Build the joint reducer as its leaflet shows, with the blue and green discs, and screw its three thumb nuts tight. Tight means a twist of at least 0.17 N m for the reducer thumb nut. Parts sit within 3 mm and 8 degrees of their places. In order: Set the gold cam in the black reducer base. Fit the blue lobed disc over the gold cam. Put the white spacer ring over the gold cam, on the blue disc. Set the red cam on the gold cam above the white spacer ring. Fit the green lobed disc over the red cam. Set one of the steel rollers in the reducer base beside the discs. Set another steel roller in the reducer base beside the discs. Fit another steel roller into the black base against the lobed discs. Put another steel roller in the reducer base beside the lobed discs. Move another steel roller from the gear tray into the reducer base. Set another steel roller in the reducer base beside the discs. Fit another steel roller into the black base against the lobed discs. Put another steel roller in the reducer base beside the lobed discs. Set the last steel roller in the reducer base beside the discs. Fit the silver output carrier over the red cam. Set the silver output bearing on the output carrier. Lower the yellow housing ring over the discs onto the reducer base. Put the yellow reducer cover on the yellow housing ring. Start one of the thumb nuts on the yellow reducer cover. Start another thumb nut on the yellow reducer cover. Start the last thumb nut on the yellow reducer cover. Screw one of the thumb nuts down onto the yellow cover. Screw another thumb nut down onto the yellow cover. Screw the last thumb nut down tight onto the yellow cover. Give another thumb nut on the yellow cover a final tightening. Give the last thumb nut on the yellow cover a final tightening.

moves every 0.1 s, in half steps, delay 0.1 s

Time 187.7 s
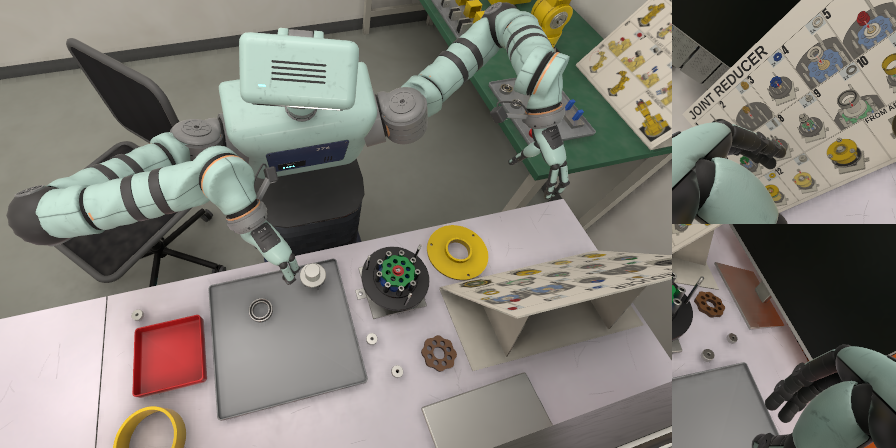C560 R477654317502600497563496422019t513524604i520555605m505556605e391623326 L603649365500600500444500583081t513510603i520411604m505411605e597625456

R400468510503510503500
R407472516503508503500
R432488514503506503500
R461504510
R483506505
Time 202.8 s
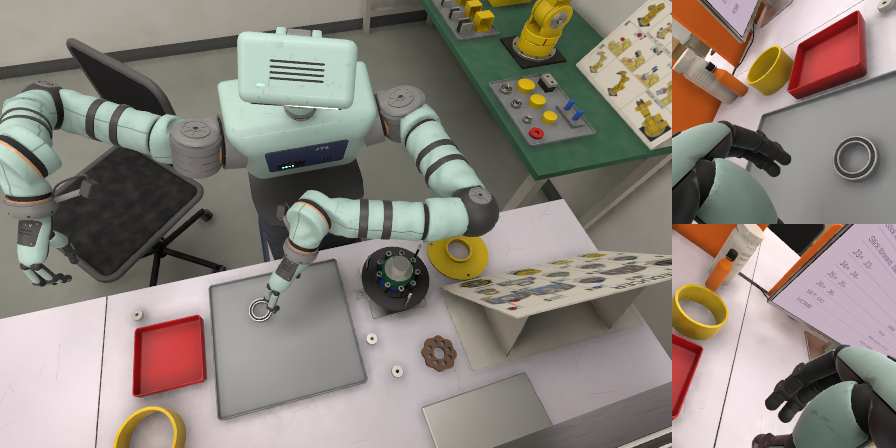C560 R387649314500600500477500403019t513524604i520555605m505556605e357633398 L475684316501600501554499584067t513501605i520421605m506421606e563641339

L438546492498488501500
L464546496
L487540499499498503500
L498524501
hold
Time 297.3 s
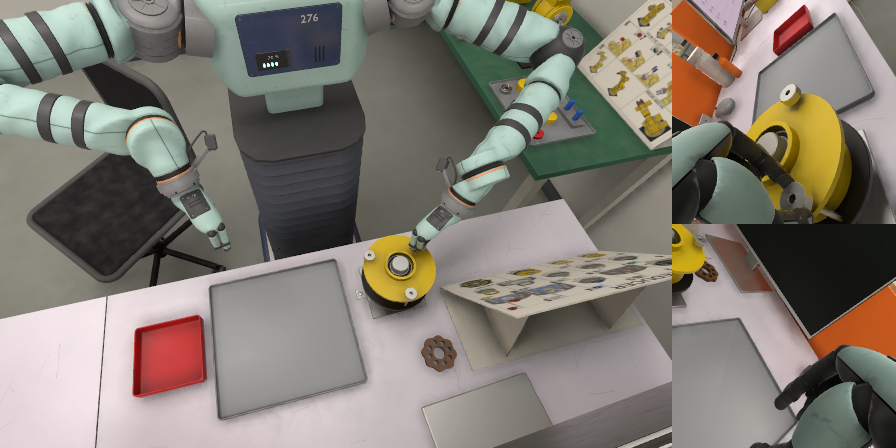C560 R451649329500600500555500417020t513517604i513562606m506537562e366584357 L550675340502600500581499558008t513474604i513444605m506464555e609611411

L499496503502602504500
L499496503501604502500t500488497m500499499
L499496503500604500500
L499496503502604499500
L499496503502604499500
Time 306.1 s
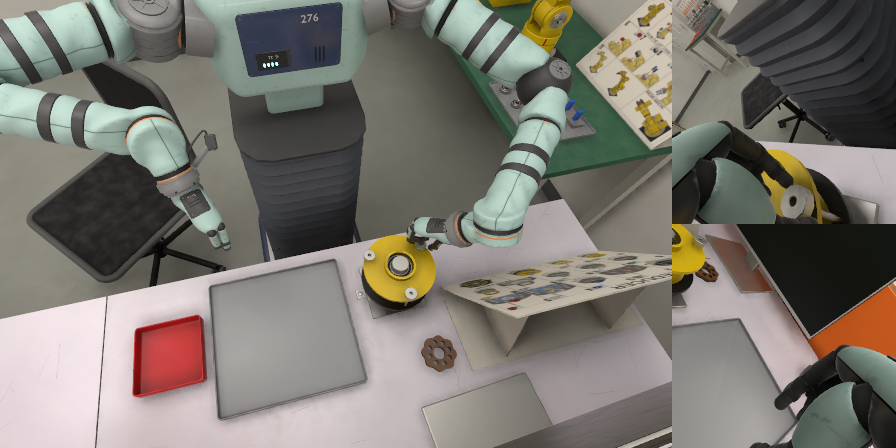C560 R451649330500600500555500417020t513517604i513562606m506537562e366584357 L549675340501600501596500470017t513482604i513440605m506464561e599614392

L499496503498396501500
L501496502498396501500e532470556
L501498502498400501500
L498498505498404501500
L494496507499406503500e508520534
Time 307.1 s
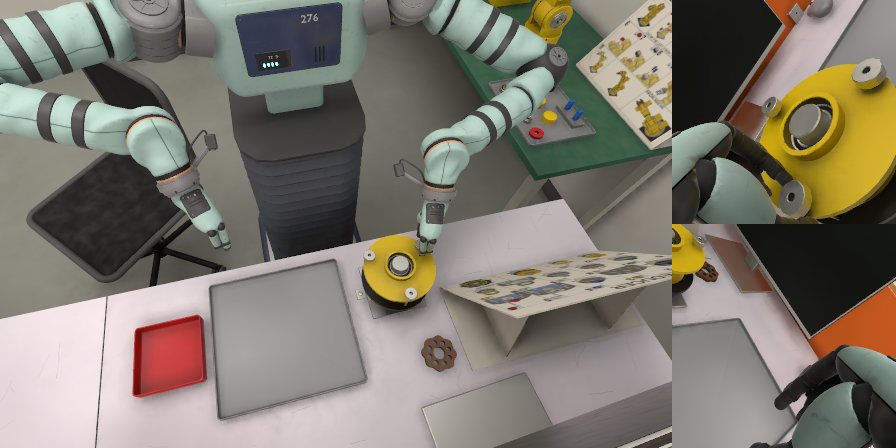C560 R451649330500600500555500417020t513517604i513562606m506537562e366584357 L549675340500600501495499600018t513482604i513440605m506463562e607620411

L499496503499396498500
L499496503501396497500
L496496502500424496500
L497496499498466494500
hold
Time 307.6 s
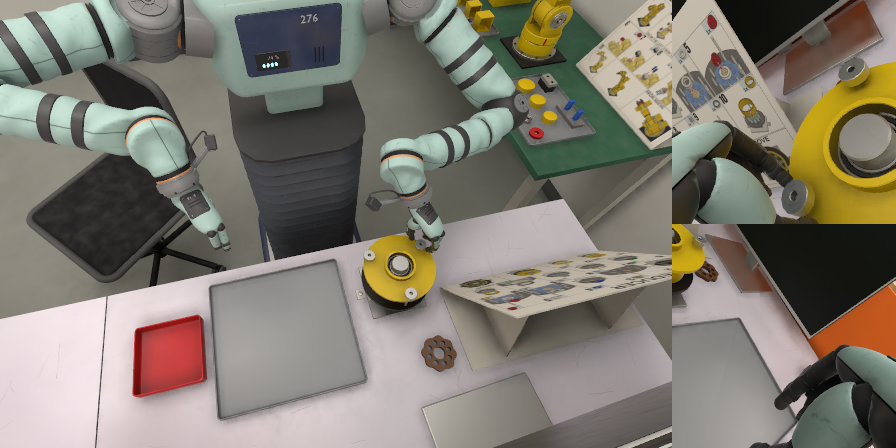C560 R451649329500600500555500417020t513517604i513562606m506537562e367584357 L549675340499600500424499564017t513482604i513440605m506463562e592637400

hold
hold
Lt500496500i500505500
L499496503500502500500
Li500505500
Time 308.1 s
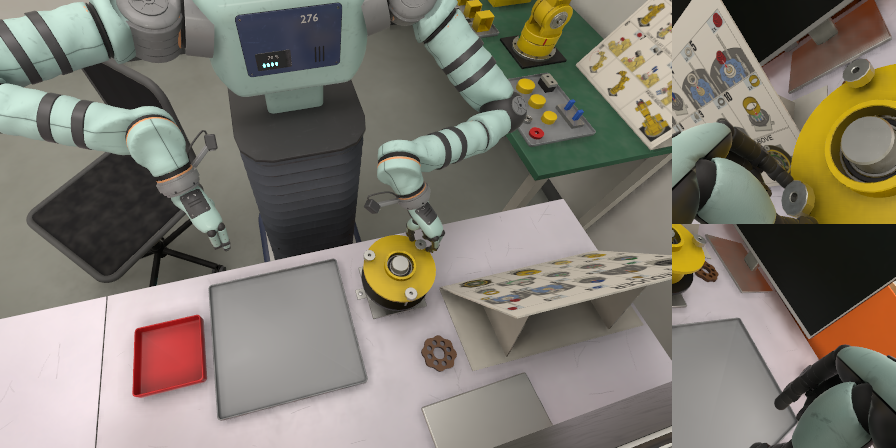C560 R451649330500600500555500417020t513517604i513562606m506537562e366584357 L549675340500600500423500564015t513480604i513442605m506463562e591638399

L499498503500502500500t499496501i500501500
L499498503500506500500t499497500
L499496503500518500500t500496500
L502498504500550500500t500495500e537468526
L502498504501584502500t500499500i500503500
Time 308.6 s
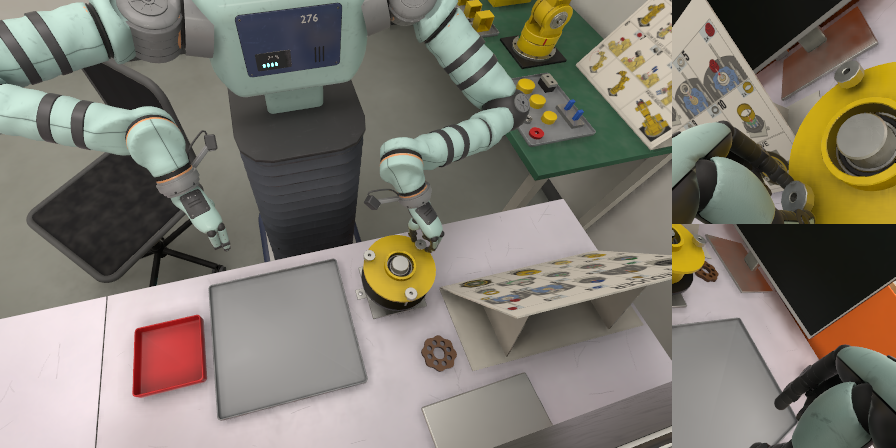C560 R451649329500600500555500417020t513517604i513562606m506537562e366584357 L549675340501600500431500573011t513476605i512441606m506463562e592637400

L501496502501600502500t500495498i501509498
L501496502499604503500t500490496i502515496m500500497
L501498502499604503500t501487496i503517495
L499498503499604503500
L499496503501602502500m500500497
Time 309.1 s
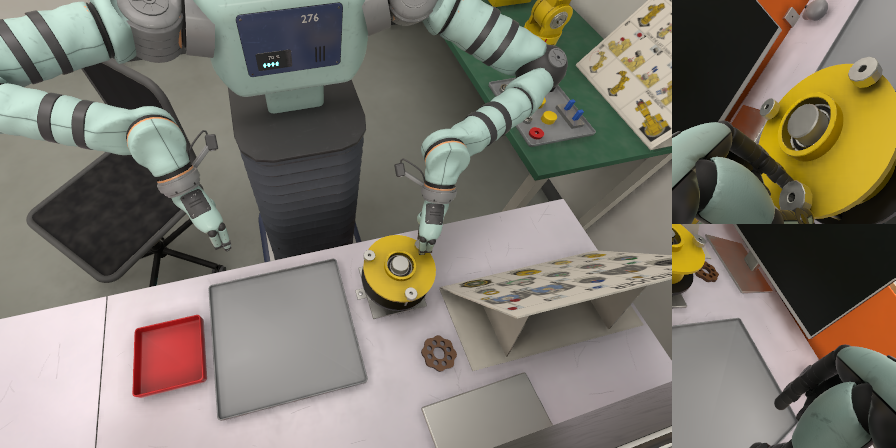C560 R451649329500600500555500417020t513517604i513562606m506537562e366584357 L549675340501600501518499598009t512474604i512443606m506463559e607621412

L499496503501600502500
L501496502499598503500m500500497
L503496501499596503500m500500497
L500496500501598502500
L498496501501602502500
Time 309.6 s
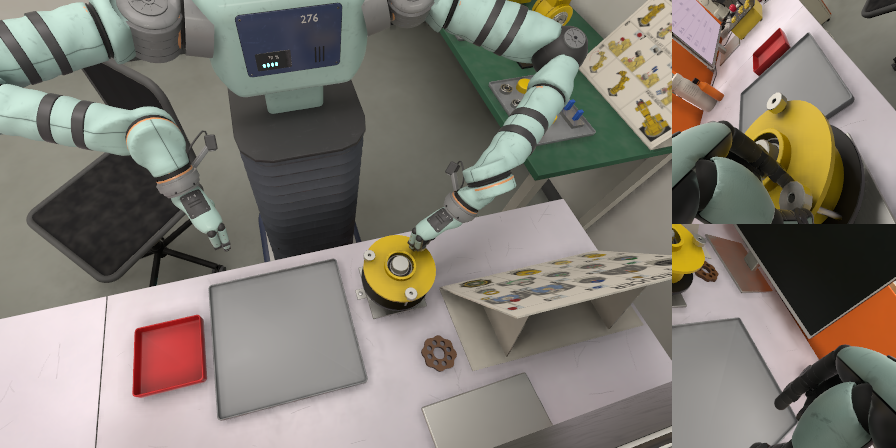C560 R451649329500600500555500417020t513517604i513562606m506537562e366584357 L550675340501600500590499544009t512474604i513443605m506463555e609609408

L499496503501604502500t502487496m500499498
L499496503500604500500
L499496503500604500500
L497496503500604500500
L497496503499604498500
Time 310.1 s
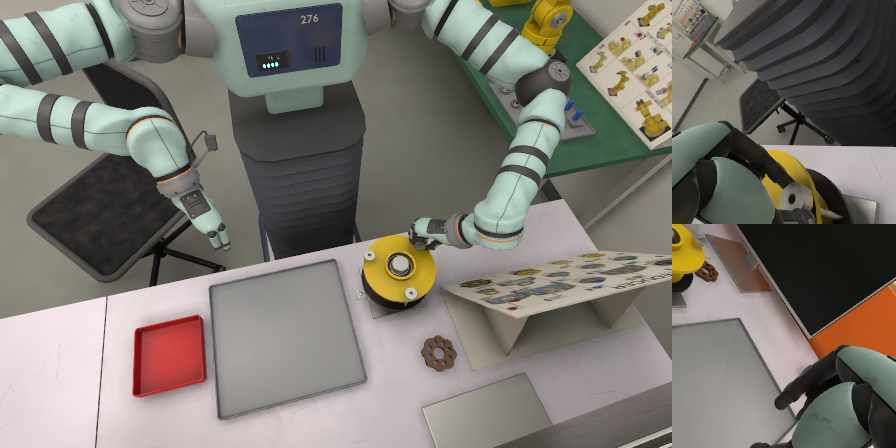C560 R451649329500600500555500417020t513517604i513562606m506537562e366584357 L550675340499600500586501449009t512475604i513444605m506462553e599614392

L500496504501602497500
L500496504501602497500i502513496
L499496503498600496500
L501496502499568498500
L502496504499528498500
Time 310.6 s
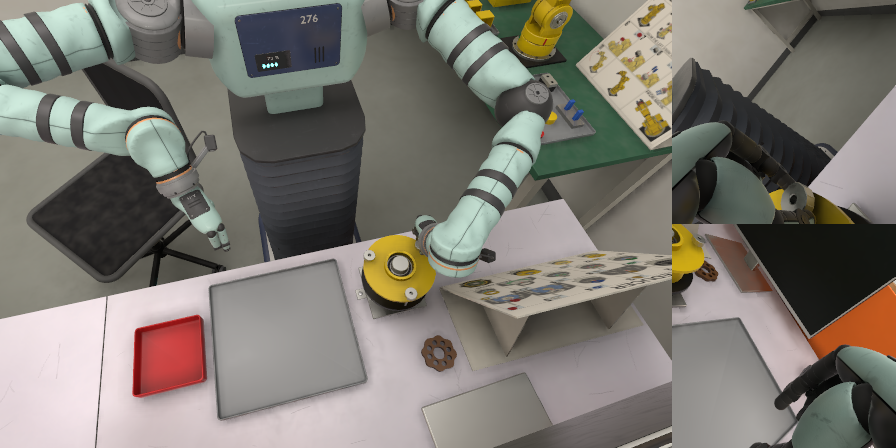C560 R451649329500600500555500417020t513517604i513562606m506537562e366584357 L549675340499600500510500401010t513476604i513445605m506462553e585613377

L502496504t502489497i501509498
Lt502491498i501507498
Lt501491498i500506498
Lt500496499i500503499
L502496504500498500500t499500500i501500500
Lt500501500i500499500
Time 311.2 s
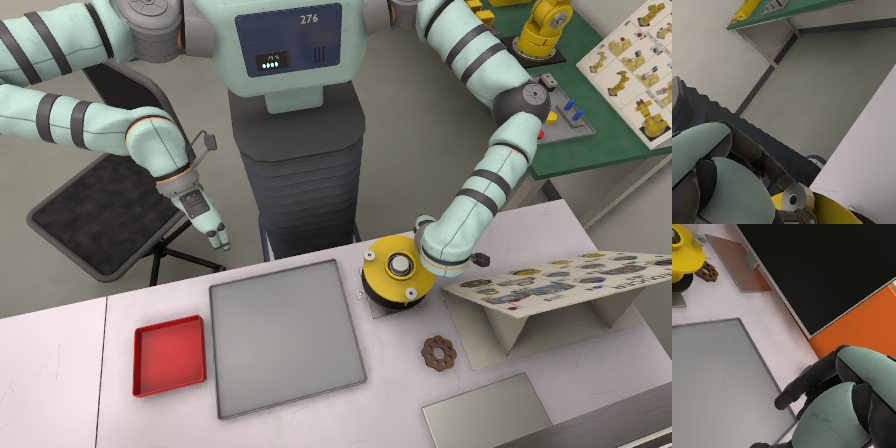C560 R451649329500600500555500417020t513517604i513562606m506537562e366584357 L549675340499600500504500400011t513477605i512444605m506462553e584613375

L502496504500496500500t500502500i500498500
L501496502499494498500t501502500i500498500
L501498502500488500500t500503500i500497500
L501498502500456500500t500503500m500500501
L499498503500418500500m500501505
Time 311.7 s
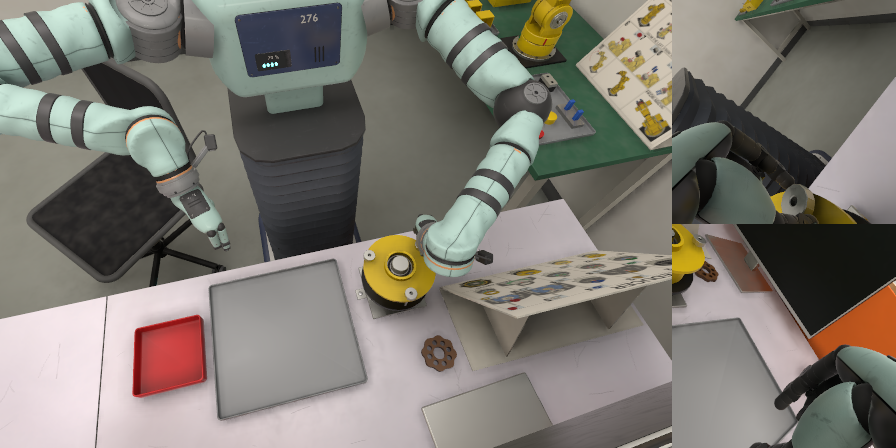C560 R451649329500600500555500417020t513517604i513562606m506537562e366584357 L549675340500600500515500401016t513480605i513441605m506462553e585613376

L502498504500398500500t500501500m500500505e545502544
L502498504500394500500m500500505
L502496504498394501500m500500505
L500496504499394503500
L499498503499392503500
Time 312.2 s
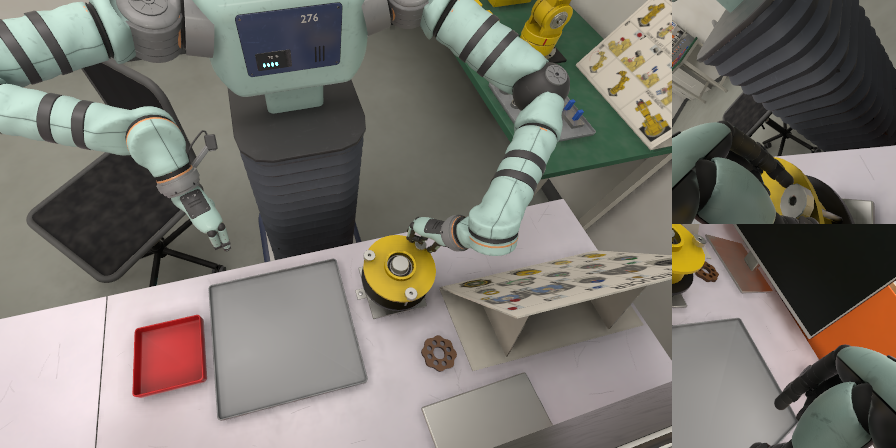C560 R451649330500600500555500417020t513517604i513562606m506537562e366584357 L549675340501600500589499455018t512482605i513440605m506463560e597614389

L501498502498392501500
L501496502498394501500e539476566
L499496503498394501500
L499498503498398501500
L495498504499404503500e512498534
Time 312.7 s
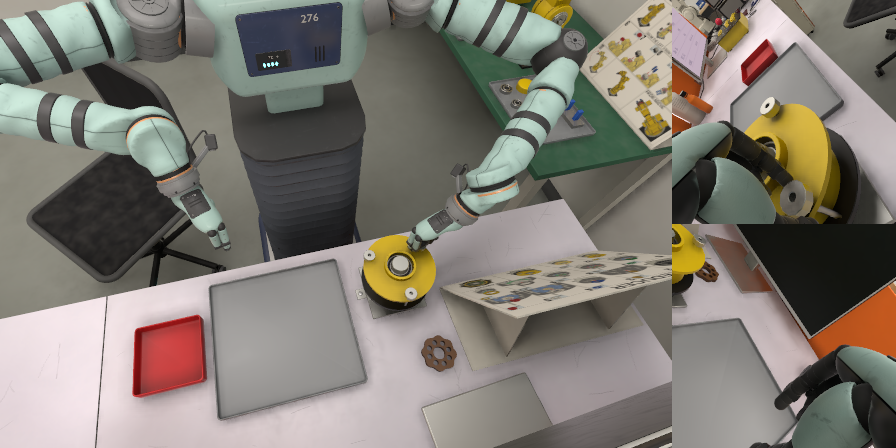C560 R451649330500600500555500417020t513517604i513562606m506537562e366584357 L550675340502600501585498552018t512482605i513440605m506463562e608609406

L494496507499406503500e503538533
L495496504498402501500
L498496501496398500500
L499494498495394498500
L499496498497392497500
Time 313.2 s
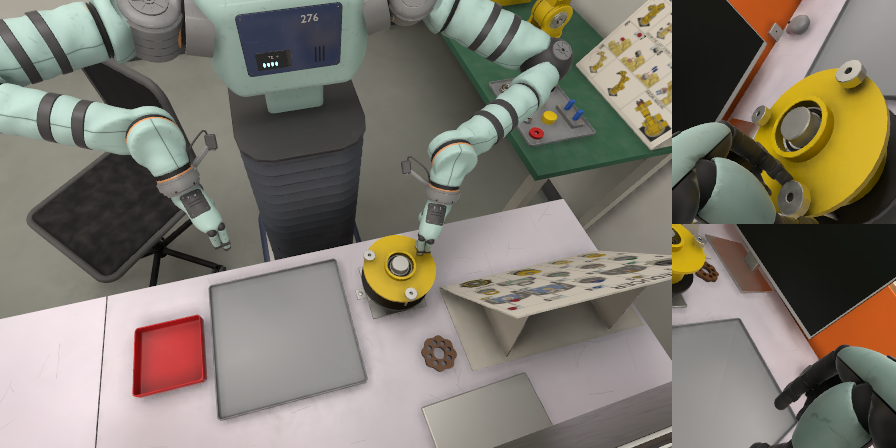C560 R451649330500600500555500417020t513517604i513562606m506537562e366584357 L549675341499600501509499600018t513482605i513439605m506463562e608617413

L498496501499392498500
L496496502498414496500
L496496502498456494500
hold
hold
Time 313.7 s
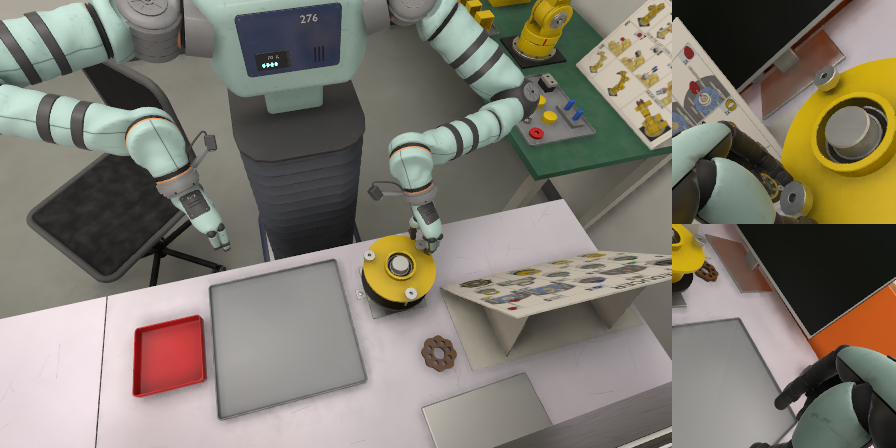C560 R451649329500600500555500417020t513517604i513562606m506537562e367584357 L549675340500600500442500582018t513482605i513440605m506463562e597633403

hold
L501496502
Lt500494500i500505500
hold
Lt500494500i500503500
L499498503501502502500t500495500i500499500
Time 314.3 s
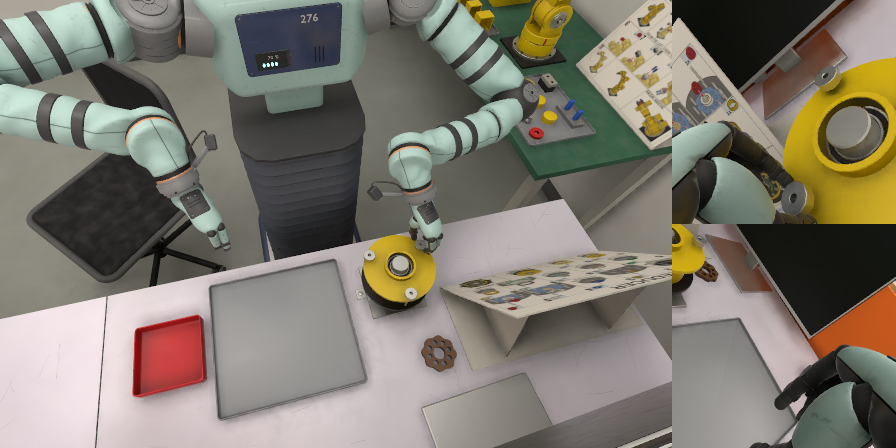C560 R451649329500600500555500417020t513517604i513562606m506537562e366584357 L549675340501600500442501582013t513478605i513441606m506463562e597633403

L500498504501504502500t500498499i500504499
L502498504500508500500t501493498i501510498m499500499
L501498502500528500500t501489496i502516496m500500497
L501498502500564500500t501487496i502516495e539454531
L499498503500590500500m500500497
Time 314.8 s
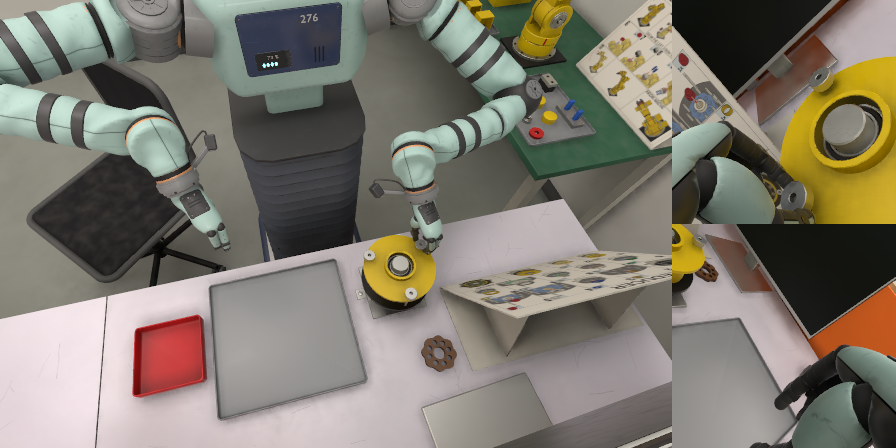C560 R451649329500600500555500417020t513517604i513562606m506537562e366584357 L549675340500600500452500587010t513475604i512443605m505463561e599631405

L499496503498600501500m500500497
L502496504499602503500i502514496
L500498504501602502500m500500497
L499498503501600502500
L501496502501596502500
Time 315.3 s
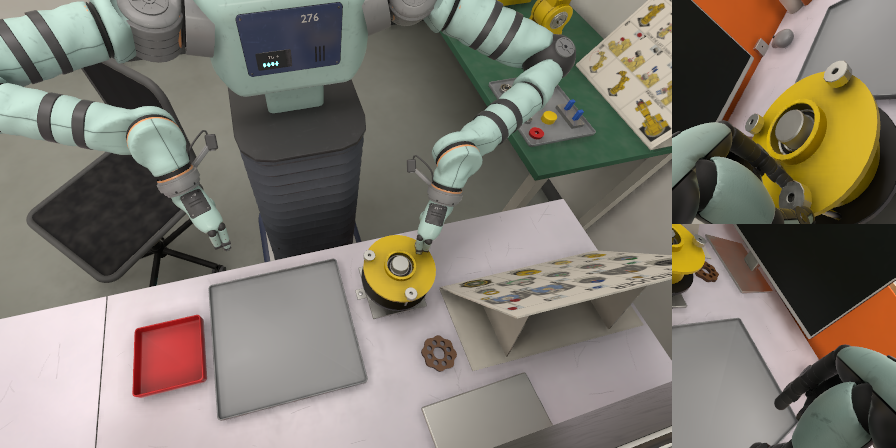C560 R451649330500600500555500417020t513517604i513562606m506537562e366584357 L549676341501600501540499592008t513474604i512443605m506463556e609614413

L502496499499596503500m500500498
L501496497499598503500
L500496500501600502500
L498496501501600502500
L498496501501600502500
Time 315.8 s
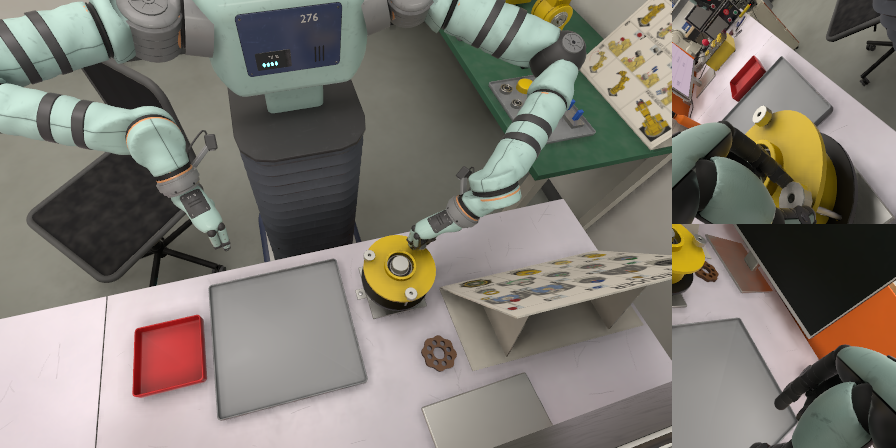C560 R451649330500600500555500417020t513517604i513562606m506537562e366584357 L550675340501600499597499523008t514474604i512444605m506463554e606610404

L496496502503600501500
L496496502502602499500
L497496503501602497500
L497496503501602497500t498487496m500499499
L499496503499602498500
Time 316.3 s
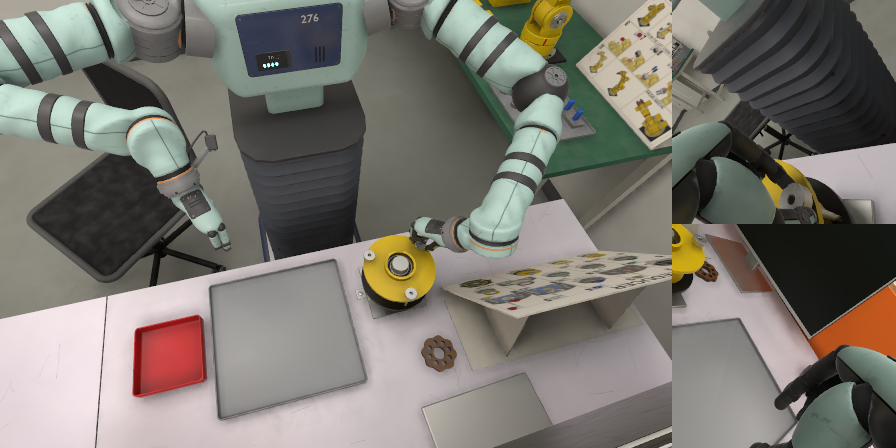C560 R451649329500600500555500417020t513517604i513562606m506537562e366584357 L550675340499600500576500435009t514475604i512445605m506463553e595614386

L499496503499586498500
L499496503501546497500
hold
hold
Lt499489497i502511497
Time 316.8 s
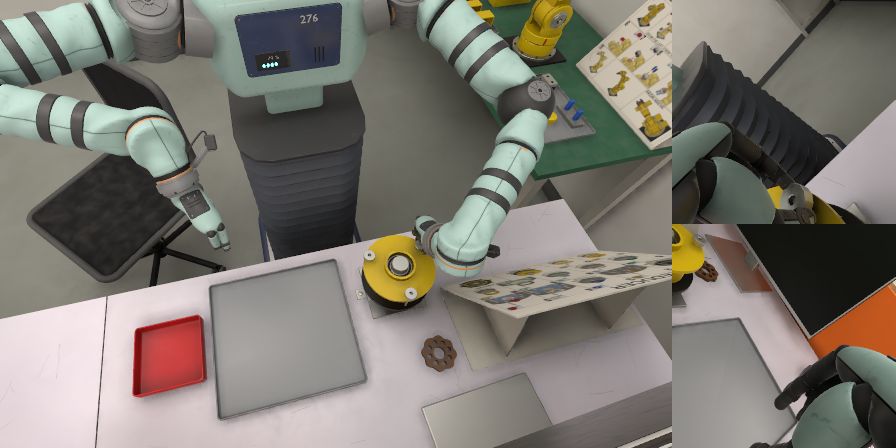C560 R451649329500600500555500417020t513517604i513562606m506537562e366584357 L550675340499600500527500404009t514475604i513445605m506462553e586613378

Lt500495499i501505499
Lt500501500i500499500
Lt500501500i500499500
Lt500501500i500498500
Lt500502500i500498500
L501496502t500505500i500495500
L501490502t499506500i500496500m500501504
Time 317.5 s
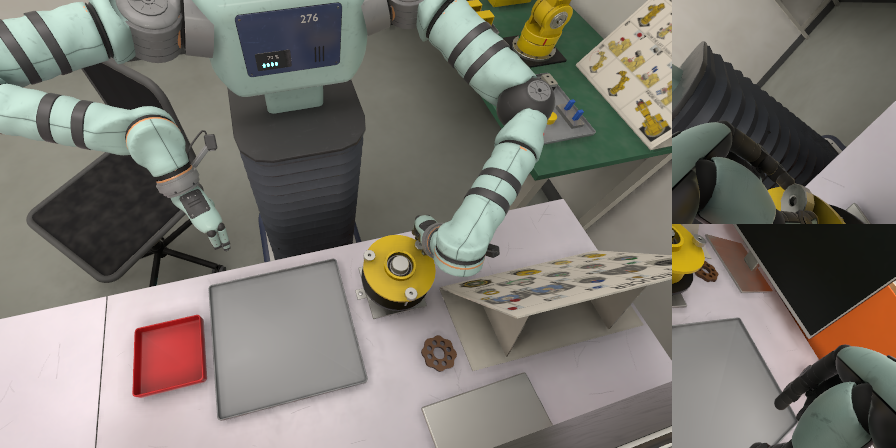C560 R451649329500600500555500417020t513517604i513562606m506537562e366584357 L549675340500600500527500404013t514478605i513442605m506462553e586613377

L500472500500498500500m500500505
L498456494500492500500t499502500m500500505
L493460483500480500500i500499500m500500505
L491472473500470500500m500501504
L490484467500466500500m500501504
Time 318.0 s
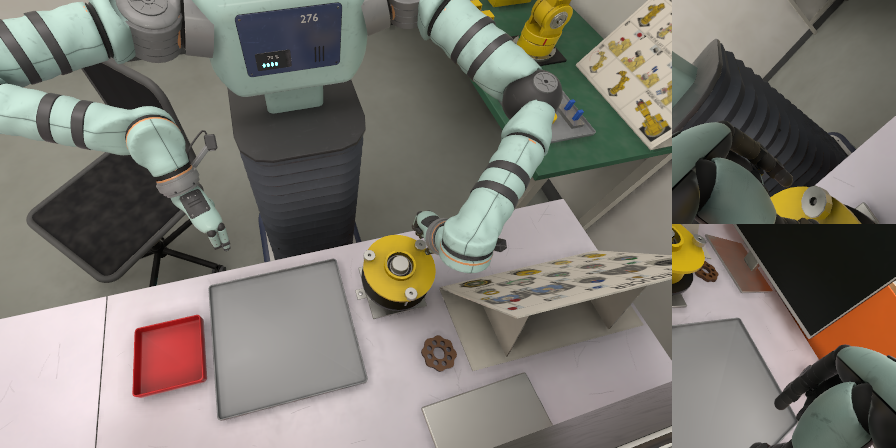C560 R451649330500600500555500417020t513517604i513562606m506537562e366584357 L549668338500600500534500406020t513484605i512438605m506463558e587608377

L490492467500466500500
L491496469498466501500
L491496469498466501500
L489496470498466501500
L489498470498466501500
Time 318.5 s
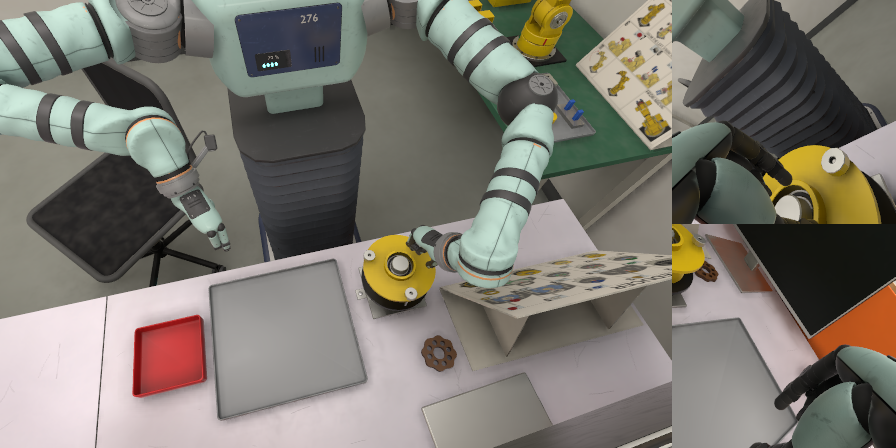C560 R451649329500600500555500417020t513517604i513562606m506537562e366584357 L546666328500600500563500422020t513484605i512438605m506464562e584608374

L491498469500466500500
L490498467500466500500
L489498468498466501500
L489502470498466501500
L490516472498470501500
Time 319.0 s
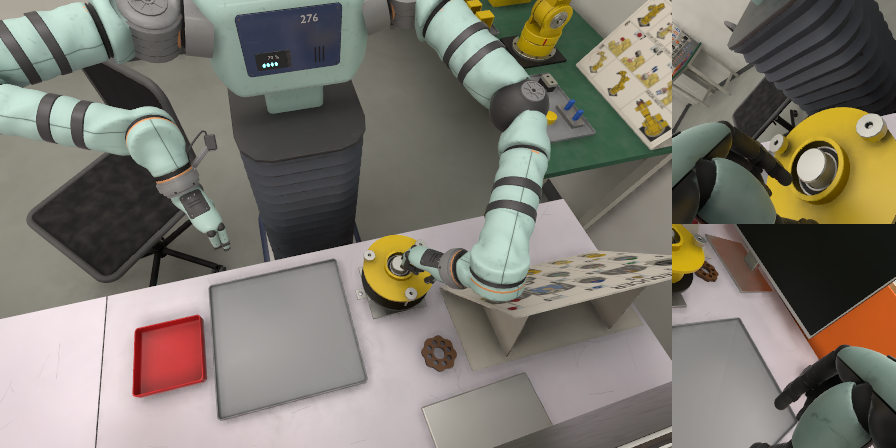C560 R451649329500600500555500417020t513517604i513562606m506537562e366584357 L543667319500600501584501446020t513484605i512438605m506464562e580610372

L492526475497472499500
L496530486497482499500
L498528496498486501500
L501518502500454500500
L501504502500418500500
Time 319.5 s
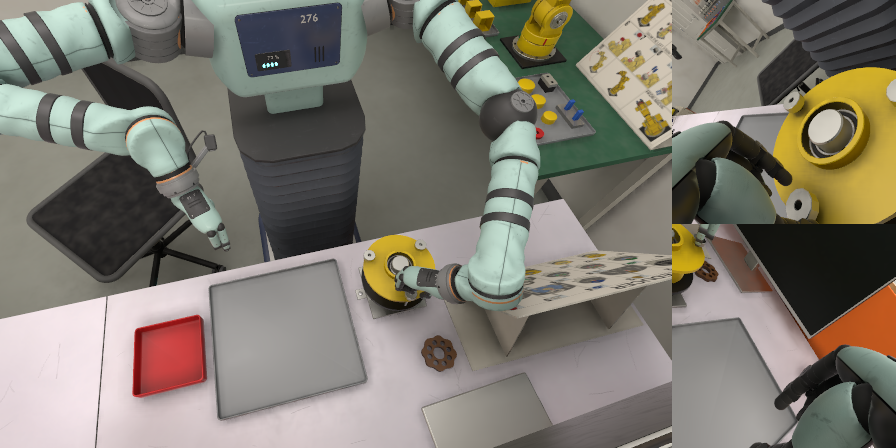C560 R451649329500600500555500417020t513517604i513562606m506537562e366584357 L541674313499600500594501467020t513484605i512438605m506464562e578614371

L502496504498402501500
L502496506498398501500
L502496504498398501500
L501496502498400501500
L498496505498406501500e518468512
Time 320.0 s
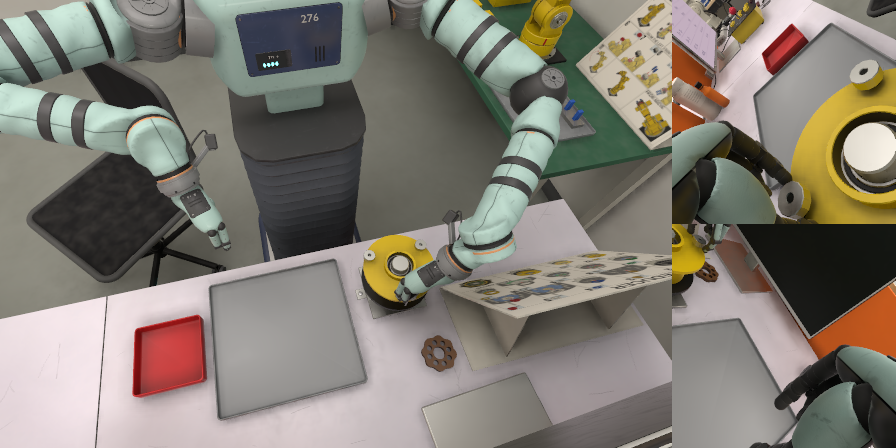C560 R451649330500600500555500417020t513517604i513562606m506537562e366584357 L542675313501600500586499552020t513484605i513438605m506464562e594611385

L496496506499414503500e510504513
L497496503498410501500
L499496503498402501500
L500494500497398499500
L500496500499396498500
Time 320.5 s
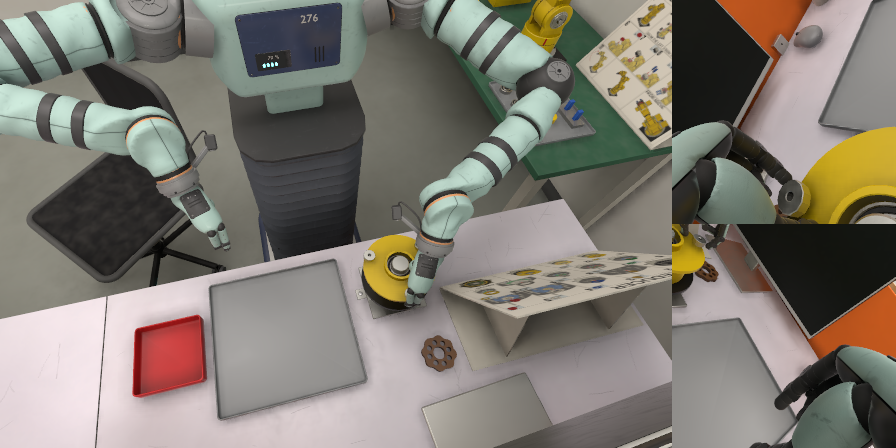C560 R451649329500600500555500417020t513517604i513562606m506537562e366584357 L541675313499600501514499599020t513484605i513438605m506464562e596612387

L500496500499396498500
L498496501498396496500
L499496503500396496500e427514446
L499496503501396497500
L499494503500420496500
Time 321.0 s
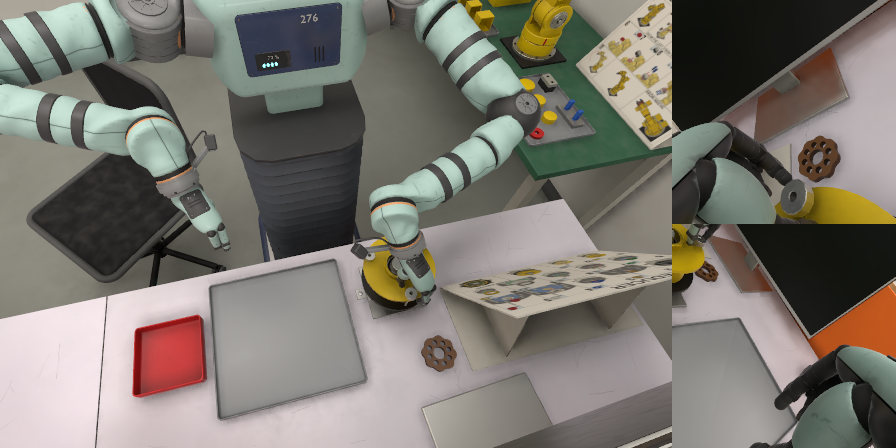C560 R451649329500600500555500417020t513517604i513562606m506537562e366584357 L541675313499600500425499566020t513483605i513438605m506464562e582619376

L499496503500464496500
hold
hold
hold
hold
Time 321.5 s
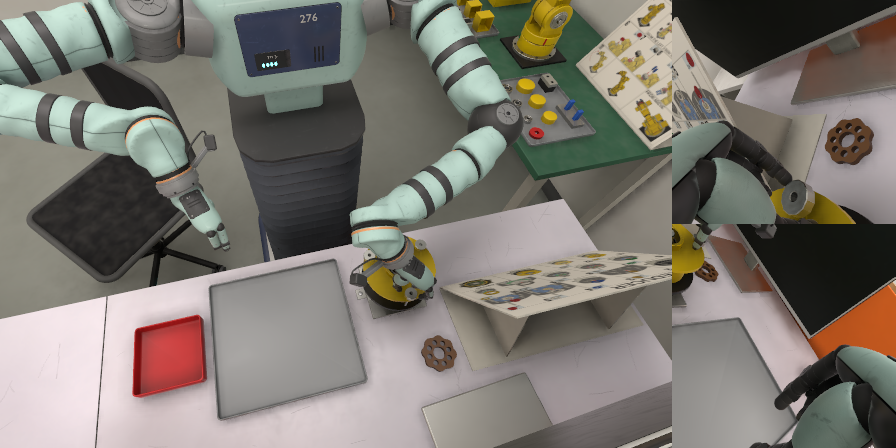C560 R451649329500600500555500417020t513517604i513562606m506537562e366584357 L541675313500600500407500536020t513483605i513438605m506464562e574619371

L501496502t500494500i500505500
hold
hold
L502496504500502500500t500495500i500505500
Lt500496500i500505500
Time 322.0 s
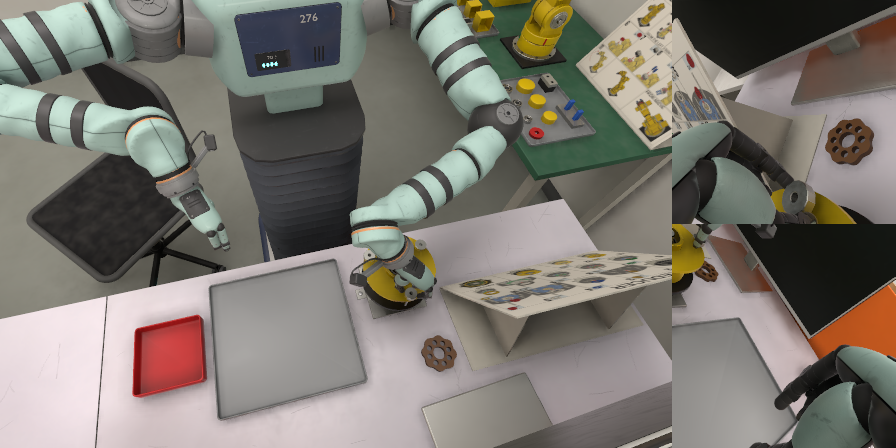C560 R451649329500600500555500417020t513517604i513562606m506537562e366584357 L541675313500600500407500536013t513478605i513442605m506464562e574619371

L501498502500502500500t500496500i500501500
L501498502500506500500t500498499i501503499
L501498502500516500500t500493498i501508498m500500499
L501498502500548500500t501489496i502513496m500500497
L502498504501580502500t501487496i502514496
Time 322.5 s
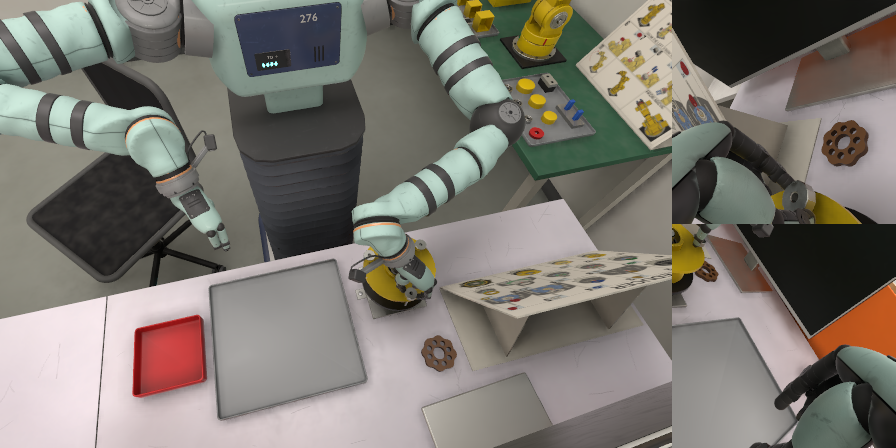C560 R451649329500600500555500417020t513517604i513562606m506537562e366584357 L541675313501600500412500547009t513476604i513444605m506463562e575619372

L502498504499594503500i502514496m500500497e565492546
L501496502498598501500m500500497
L499496503500598500500
L499498503501598502500m500500497
L499498503499598503500
